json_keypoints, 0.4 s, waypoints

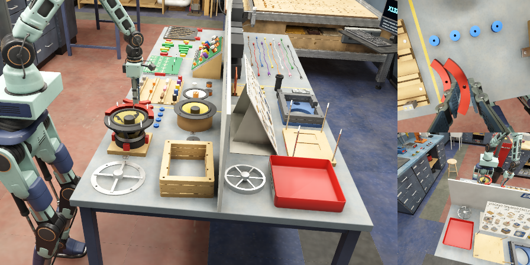R 395 240 78, 0 0 -100, 4 -100 0, 21. Base. Camera 739 -1230 831, -3 85 -53, 100 6 4
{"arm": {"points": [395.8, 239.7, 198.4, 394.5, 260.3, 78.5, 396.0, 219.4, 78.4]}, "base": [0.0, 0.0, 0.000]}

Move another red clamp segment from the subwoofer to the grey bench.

{"arm": {"points": [395.9, 238.5, 148.8, 396.5, 255.7, 28.9, 396.2, 222.3, 28.7]}, "base": [-0.1, -0.1, 0.000]}
